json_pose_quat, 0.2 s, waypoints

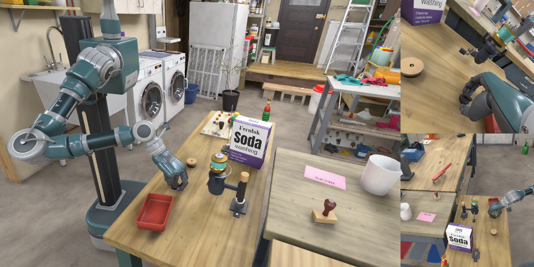R 392 -340 16, 0 0 -100, 95 -30 0, 27, tips 14 26 124, 24 68 125, 6 68 125, -10 42 56, -22 42 51. Camera 539 -923 558, -10 87 -49, 99 14 5
{"arm": {"position": [0.392, -0.340, 0.016], "rotation": [0.001, -0.806, -0.591, -0.001], "gripper": 0.027, "thumb": [0.014, 0.026, 0.124], "index": [0.024, 0.068, 0.125], "middle": [0.006, 0.068, 0.125], "ring": [-0.010, 0.042, 0.056], "little": [-0.022, 0.042, 0.051]}}

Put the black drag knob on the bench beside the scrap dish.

{"arm": {"position": [0.392, -0.340, 0.042], "rotation": [0.000, -0.806, -0.592, -0.002], "gripper": 0.038, "thumb": [0.014, 0.018, 0.124], "index": [0.024, 0.076, 0.125], "middle": [0.006, 0.076, 0.125], "ring": [-0.010, 0.041, 0.058], "little": [-0.022, 0.041, 0.053]}}
